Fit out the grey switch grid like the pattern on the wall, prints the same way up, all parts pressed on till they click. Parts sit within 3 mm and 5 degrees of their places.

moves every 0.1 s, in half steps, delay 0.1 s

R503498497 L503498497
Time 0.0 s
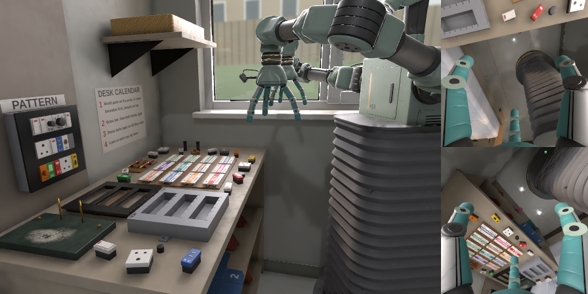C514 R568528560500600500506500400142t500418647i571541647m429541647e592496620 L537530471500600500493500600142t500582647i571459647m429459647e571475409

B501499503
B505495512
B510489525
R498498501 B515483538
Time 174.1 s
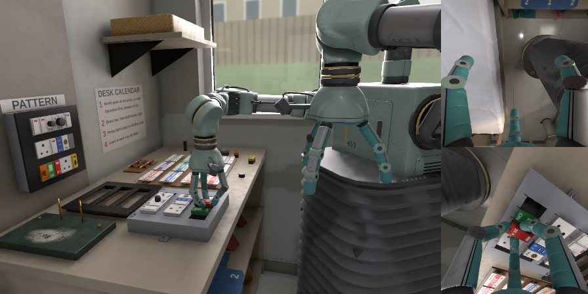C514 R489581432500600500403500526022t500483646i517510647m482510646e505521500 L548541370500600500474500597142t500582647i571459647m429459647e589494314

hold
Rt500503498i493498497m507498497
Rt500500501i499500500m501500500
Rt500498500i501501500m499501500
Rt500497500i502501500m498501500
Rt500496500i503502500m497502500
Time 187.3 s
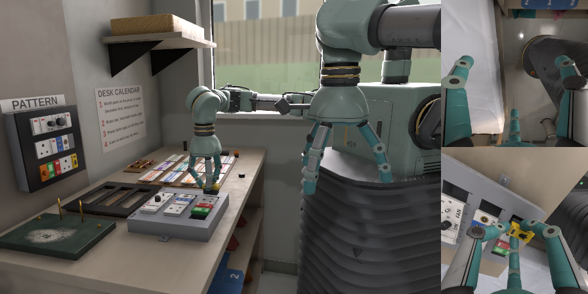C514 R487576451500600500596500471021t500483646i517509647m483509647e508521518 L548541370500600500474500597142t500582647i571459647m429459647e589494314

hold
hold
hold
R503498503
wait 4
R500500500500498500500
R500502500500496500500
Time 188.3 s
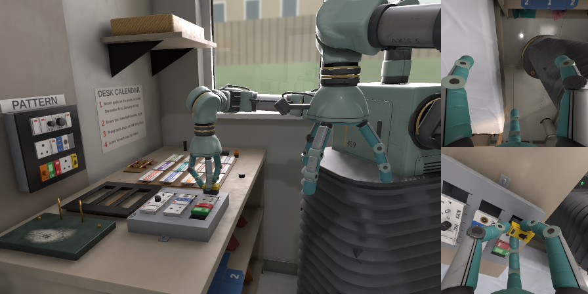C514 R487577451500600500596500471021t500483646i517509647m483509647e508521519 L548541370500600500474500597142t500582647i571459647m429459647e589494314

R500508500i486496494m514495494
R502512499
R502516499501498502500
R502518499
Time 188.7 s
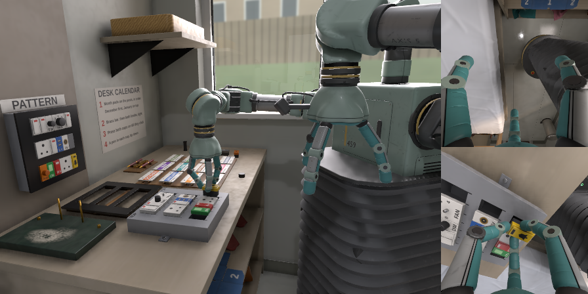C514 R487578451500600500596500473021t500483646i517510647m482509647e508522518 L548541370500600500474500597142t500582647i571459647m429459647e589494314

R502518501
R502516501
R502512501
hold
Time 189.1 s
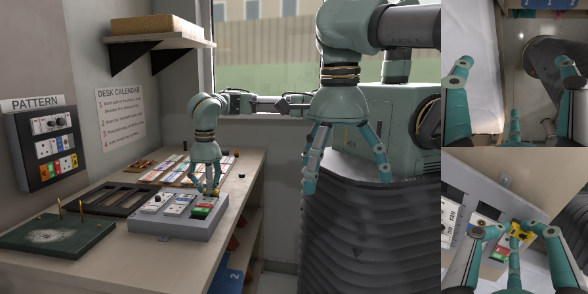C514 R487581451500600500596500473021t500484646i517510647m483510647e508523518 L548541370500600500474500597142t500582647i571459647m429459647e589494314

hold
hold
Rt500505498i490496496m511497496
Rt500502500i496499499m504499499
Rt500499500i501500500m499500500
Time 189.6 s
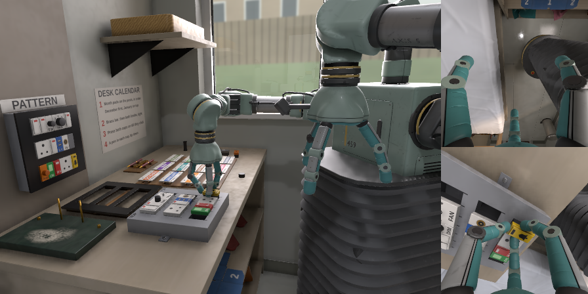C514 R487581451499600500596501473022t500483646i517510647m482510647e508524518 L548541370500600500474500597142t500582647i571459647m429459647e589494314

Rt500498500i502501500m498501500
Rt500497500i503502500m498502500
Rt500496500i503503500m497502500
Rt500495500i503502500m496503500
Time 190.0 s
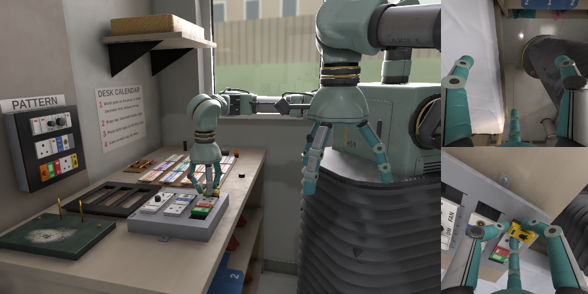C514 R487582451500600500596500473027t500480646i520511647m480510647e508524518 L548541370500600500474500597142t500582647i571459647m429459647e589494314

Rt500496500
Ri501500500m497503500
Rm498503500
R502496501t500499500
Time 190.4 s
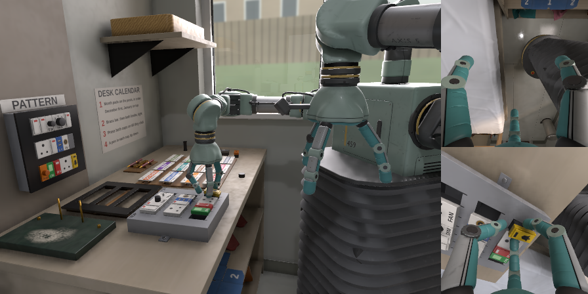C514 R487582451500600500596500473035t500476646i522513647m477513646e508524518 L548541370500600500474500597142t500582647i571459647m429459647e589494314

R502484501
R502472501t500504500i495497499m502499500
R501464502m503497500
R502466501t500505500i495497499m503497500
R506476498t500505500i496498500m503497500
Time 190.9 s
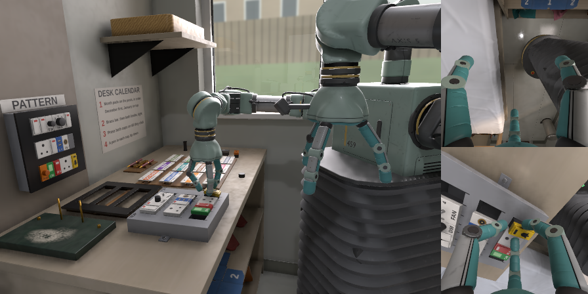C514 R487578451500600500596500473028t500479646i518510646m479512646e508521518 L548541370500600500474500597142t500582647i571459647m429459647e589494314

R512486497t500505500i496498500m504498500
R517492495t500505500i496498500m504498500
R520496496t500505500i496498500m504498500
R516496497t500505500i496498500m504498500
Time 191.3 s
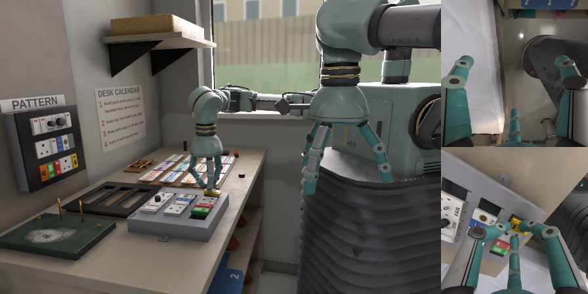C514 R489576450500600500596501473017t500486646i513508646m483510646e508520518 L548541370500600500474500597142t500582647i571459647m429459647e589494314

R510498499t500505500i496498500m504498500
Rt500505500i496498500m504498500
Rt500505500i496497500m504498500
Rt500505500i496497500m504498500
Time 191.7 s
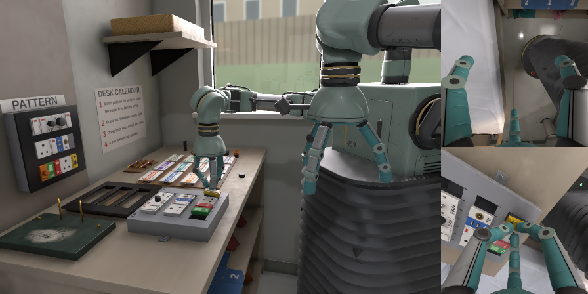C514 R490576450500600500596501473007t500491647i509506647m487507647e508521518 L548541370500600500474500597142t500582647i571459647m429459647e589494314

Rt500504500i496497500m504497500
Ri495497500m504497500
Rm504497500
Rm505497500
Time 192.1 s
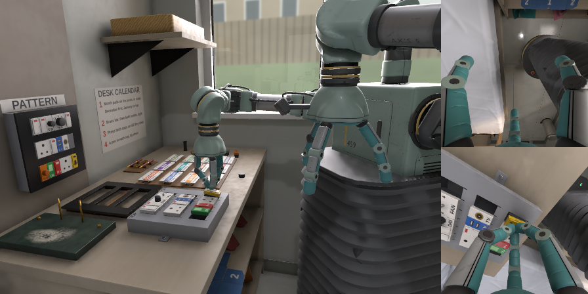C514 R490576450500600500596500473001t500494648i507505648m491505647e508521518 L548541370500600500474500597142t500582647i571459647m429459647e589494314

Rt500504498i495497497m503499498
Rt500506497i493495496m505497497
hold
R502500501i493495496m505497497
R502510501
R502520501
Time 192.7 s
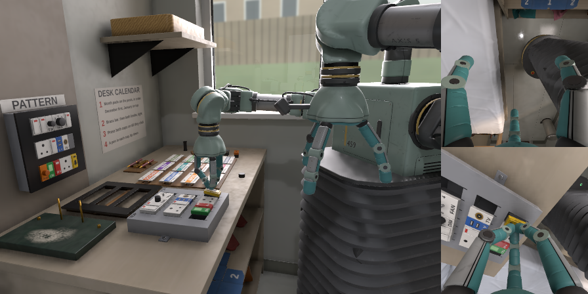C514 R490576450500600500596500473000t500494648i506504648m492504647e508521518 L548541370500600500474500597142t500582647i571459647m429459647e589494314

R501530502t500505497i493496496m505497497
R502536501t500512494i484490490m513492492
R502544501t500527481i467481470m531483473
R502542499t500538467i457475447m541476451
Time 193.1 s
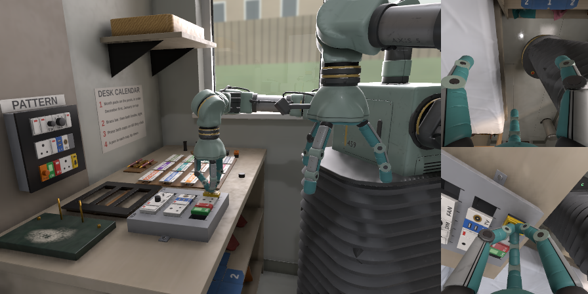C514 R490580450499600500596501473000t500494647i505503647m493504646e508523518 L548541370500600500474500597142t500582647i571459647m429459647e589494314

R502542499t500540464i456475443m542476447
Rm541476448
Rt500538465i457474444
Ri457474445
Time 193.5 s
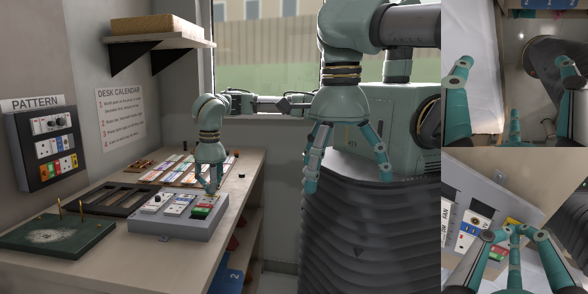C514 R490581450499600500596501473000t500496646i504504646m495503645e508524518 L548541370500600500474500597142t500582647i571459647m429459647e589494314

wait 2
R502516499
R502498499t500537466i458474446m540476450
R503472503499500498500t500526478i467480465m531482467
R504450513499504498500t500499495i494496491m506496492
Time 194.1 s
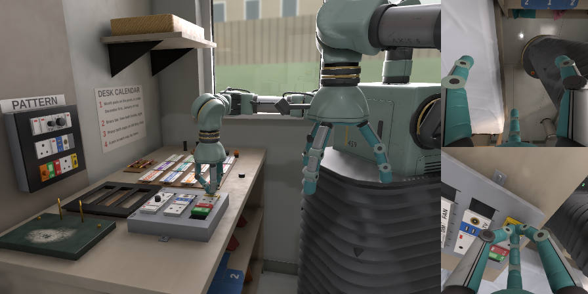C514 R490580450500600501596500473000t500495646i505503646m495503645e508523518 L548541370500600500474500596142t500582647i571459647m429459647e589494314

R512444542498512501500t500479501i517509500m484509501
R519456578498522501500t500478501i519511501m482511502
R527478621500532500500
R528490654500540500500t500493501
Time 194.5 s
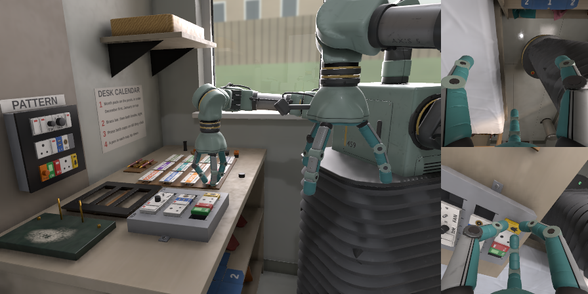C514 R492574459499600500594500465033t500474646i521512646m479512646e511520527 L548541369500600500474500596142t500582647i571459647m429459647e589494314

R533496676500548500500
R534498686500550500500
R537498689500552500500
R539498689501552498500
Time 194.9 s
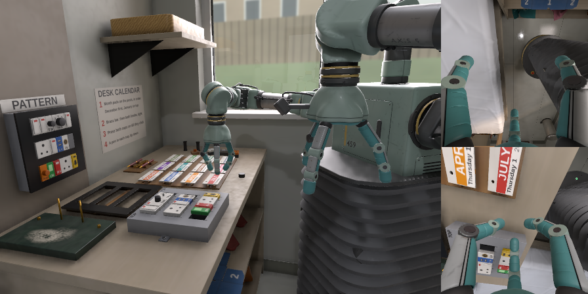C514 R496574487499600500581500442039t500472647i524514647m476514646e524522552 L548541370500600500474500597142t500582647i571459647m429459647e589494314

R539498689501552498500
R539498689502552499500
R537498689500552500500
R537498689500552500500
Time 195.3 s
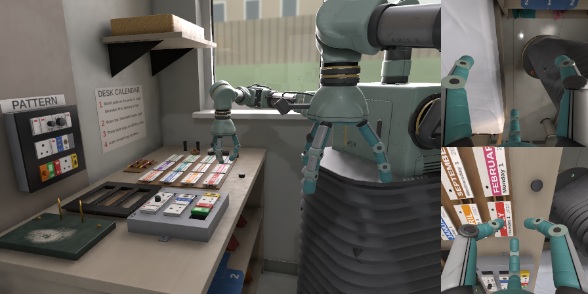C514 R502574516500600500562500422039t500472647i524514647m476514646e545524572 L548541370500600500474500597142t500582647i571459647m429459647e589494314

R537498689500552500500
R536498687502552499500
R538498687502552499500
R538498687502552499500
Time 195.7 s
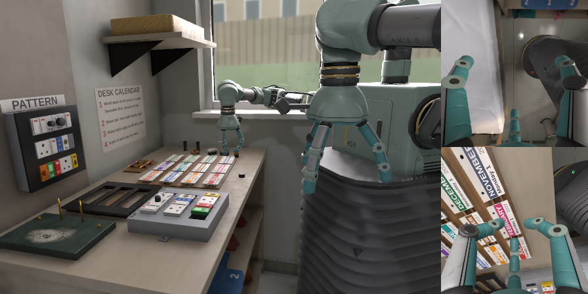C514 R507574545500600499538499408039t500472647i524514647m476514646e566526583 L548541370500600500474500597142t500582647i571459647m429459647e589494314

R539498689502552499500
R539498689502552499500e583508521
R537500685502550499500e567508514
R535506675502548499500e550506508
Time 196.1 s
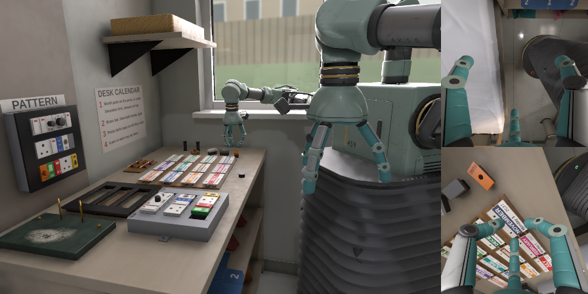C514 R513575578500600499508499400039t500472647i524514647m476514646e581527586 L548541370500600500474500597142t500582647i571459647m429459647e589494314

R531526649502540501500e535510504 Le496500501
R524546618502532501500
R518552576502522501500
R510546541
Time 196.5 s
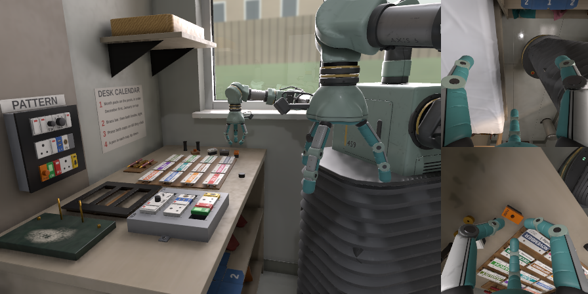C514 R516580595500600500492500400039t500472647i524514647m476514646e586529587 L548541370500600500474500597142t500582647i571459647m429459647e589494314

R505528517
hold
R502502499500500500500
hold
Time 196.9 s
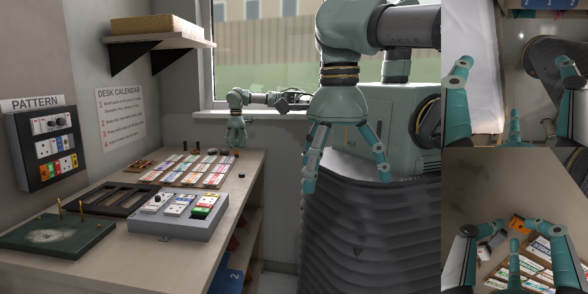C514 R517584598500600500490500401039t500472647i524514647m476514646e586529587 L548541370500600500474500597142t500582647i571459647m429459647e589494314

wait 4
R503496497
R503496495
hold
hold
hold
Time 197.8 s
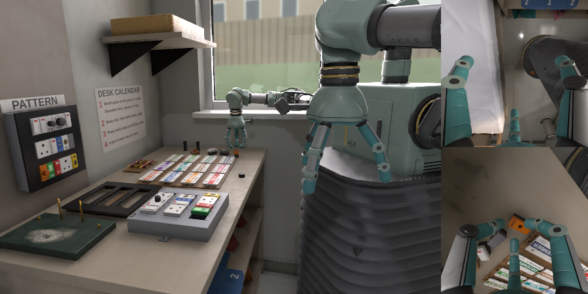C514 R517584597500600500490500400039t500472647i524514647m476514646e586529587 L548541370500600500474500597142t500582647i571459647m429459647e589494314

R502496499
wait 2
R501502498
R501510496500498500500
R501522496
R501528498
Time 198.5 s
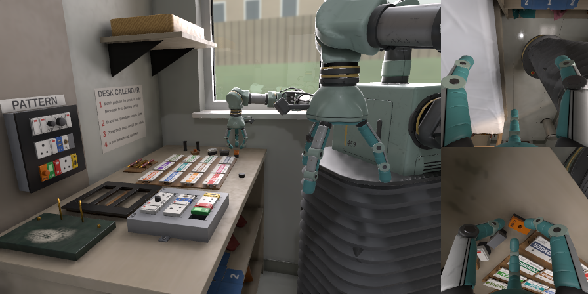C514 R516585597500600500490500400039t500472647i524514647m476514646e586530587 L548541370500600500474500597142t500582647i571459647m429459647e589494314

R503528497
R504520499
hold
R502502499
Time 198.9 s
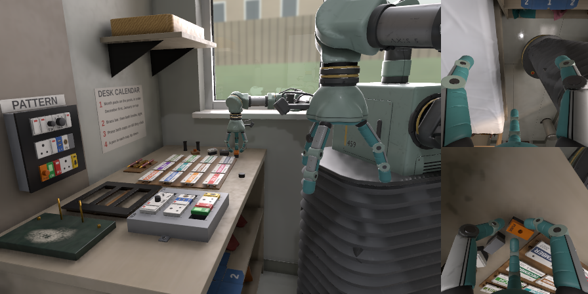C514 R517589597500600500491500400039t500472647i524514647m476514646e586530587 L548541370500600500474500597142t500582647i571459647m429459647e589494314

hold
Rt500505500i496498500m503498500
Rt500506500m504498500
Rt500506500i496497500m504498500
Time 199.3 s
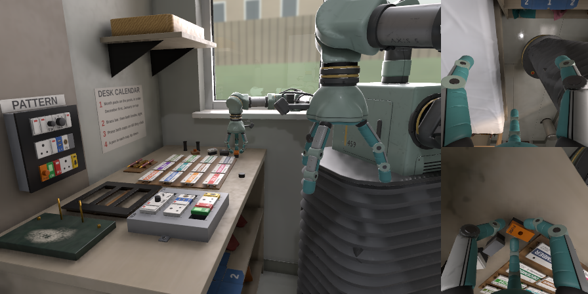C514 R517590597500600500491500400033t500476647i521513647m478512646e586530587 L548541370500600500474500597142t500582647i571459647m429459647e589494314

Rt500506500i496497500m504498500
Rt500506500i496497500m504498500
Rt500506500i495498500m504498500
Rt500502499i498499499m501499499
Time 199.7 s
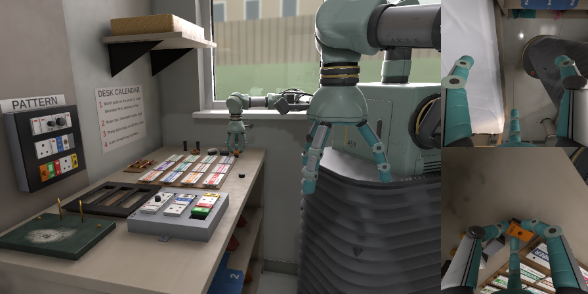C514 R517590597500600500491500400025t500482647i518510647m481511647e586530587 L548541370500600500474500597142t500582647i571459647m429459647e589494314

Rt500504497i494497497m506497497
Rt500507496i490494495m510494495
Rt500509496i489493494m512493494
Rt500508497m511494495
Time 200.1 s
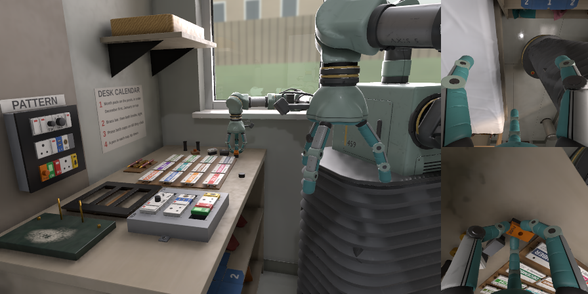C514 R517590597500600500491500400022t500483646i517510646m482510646e586530587 L548541370500600500474500597142t500582647i571459647m429459647e589494314

hold
Ri489495495
hold
hold
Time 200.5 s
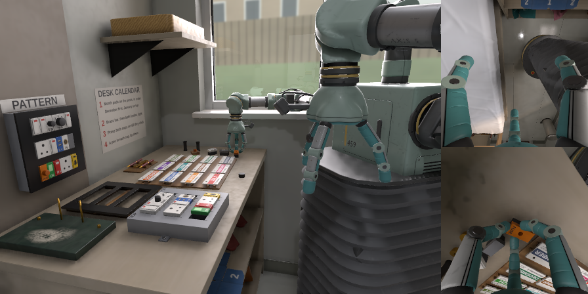C514 R517590597500600500491500400022t500483646i517510646m482510646e586530587 L548541370500600500474500597142t500582647i571459647m429459647e589494314

R501484498
R502466493500496500500
R498430480500486500500
R496402457500470500500
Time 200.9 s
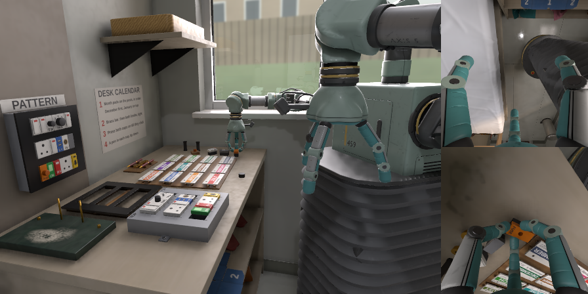C514 R516586596500600500493500400022t500483646i517510646m482510646e586529587 L548541370500600500474500597142t500582647i571459647m429459647e589494314

R487398420500442500500
R483414384500416500500e468484497
R475444351500392500500e454492493
R472470333500378500500e441496490
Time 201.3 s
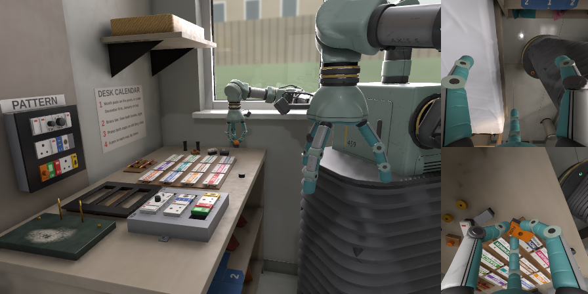C514 R514573581500600500529500404022t500483646i517510646m482510646e583527587 L548541370500600500474500597142t500582647i571459647m429459647e589494314

R471486323500370500500
R471494317500368500500
R473496314500366500500
R473498314500366500500
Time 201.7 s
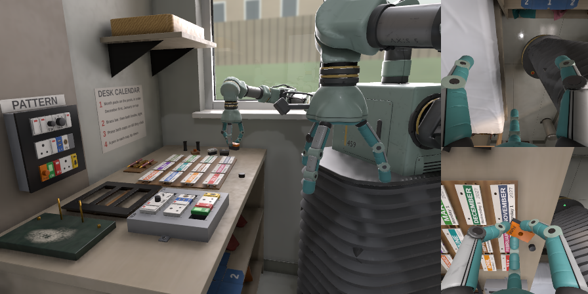C514 R509571554500600501584500446022t500483646i517510646m482510646e571526584 L548541370500600500474500597142t500582647i571459647m429459647e589494314

R473498316498366501500
R471498317498366501500m512496495
R471496317498366499500e363490423
R471496315500366500500e359484410
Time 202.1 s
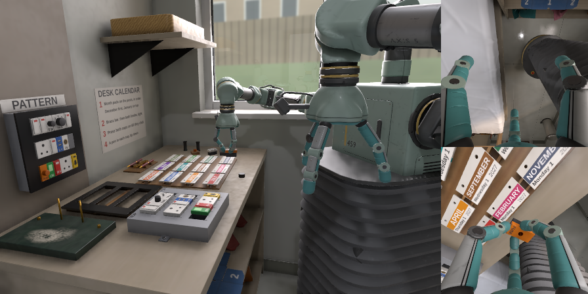C514 R504572526500600500599500514022t500484646i517510646m483510646e551525576 L548541370500600500474500597142t500582647i571459647m429459647e589494314

R471496315500366500500
R471496315500366500500
R471496317500366500500
R471496317498366501500
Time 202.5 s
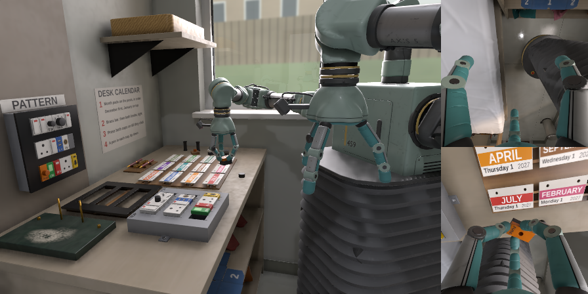C514 R499571497500600501565499576022t500484646i517510646m483511646e530522559 L548541370500600500474500597142t500582647i571459647m429459647e589494314

R471496317498364501500
R471498317498364501500
R471498317500364500500
R471498317500366500500
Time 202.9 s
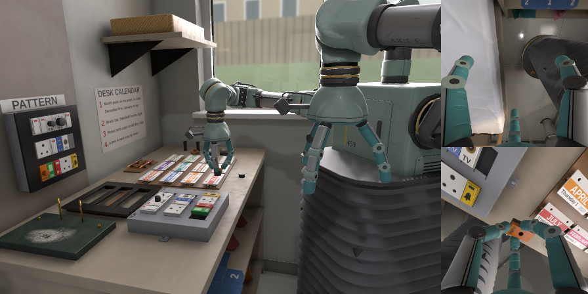C514 R494571469500600500498500600022t500484646i517510646m483511646e514518536 L548541370500600500474500597142t500582647i571459647m429459647e589494314

R471496317500366500500
R470496319498366501500
R471496323498368501500i488496495m511494495
R474500333498376501500
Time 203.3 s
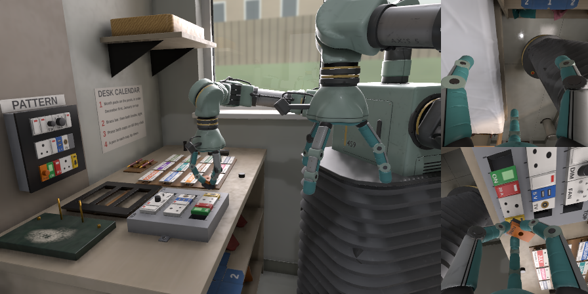C514 R489571441501600501433500575022t500484646i517510646m483511646e507513509 L548541370500600500474500597142t500582647i571459647m429459647e589494314

R478506361498396501500
R483514392498418501500
R489522434499448502500
R496526466498470501500
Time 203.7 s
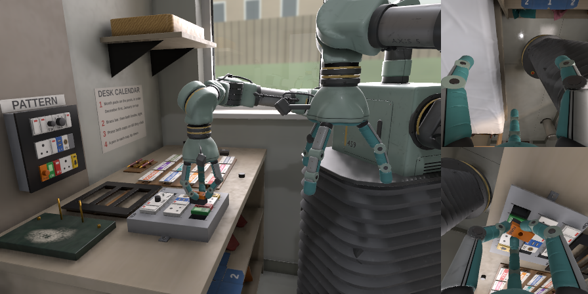C514 R486573421501600501406500534022t500484646i517510646m482510646e507512489 L548541369500600500474500597142t500582647i571459647m429459647e589494314

R499520488
hold
hold
hold
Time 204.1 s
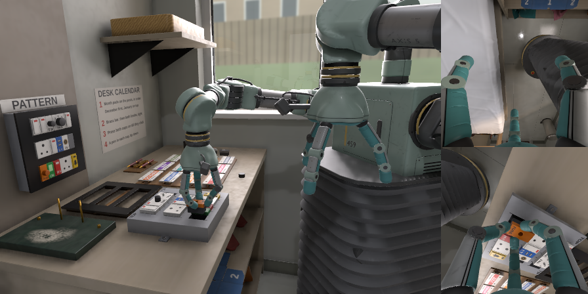C514 R485576420500600500404500529022t500484646i517510646m482510646e506513487 L548541370500600500474500597142t500582647i571459647m429459647e589494314

hold
Rt500506497i489495495m512496495
hold
R502498506
hold
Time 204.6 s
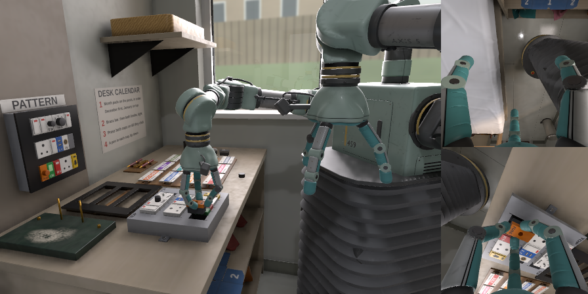C514 R485576420500600500404500529022t500484646i517510646m483511646e506513487 L548541370500600500474500597142t500582647i571459647m429459647e589494314

R502498506
hold
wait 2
R503500503
R506504505
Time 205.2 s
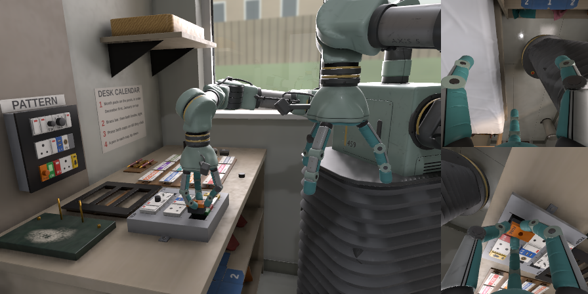C514 R485576420500600500404500529022t500484646i517510646m483511646e506514487 L548541370500600500474500597142t500582647i571459647m429459647e589494314

R506508505
R505514503
R502516501
R502518501
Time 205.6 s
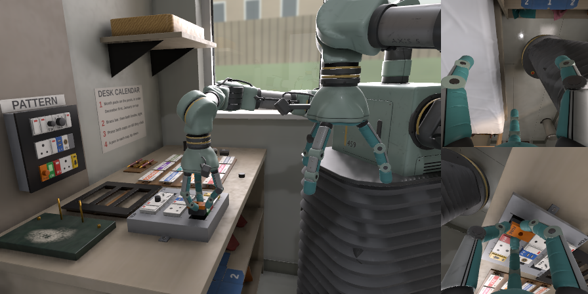C514 R486578420500600500404500529022t500484646i517510646m483511646e506515488 L548541370500600500474500597142t500582647i571459647m429459647e589494314

R502518501e498526501
R503518503e498522501
Re498520501
hold
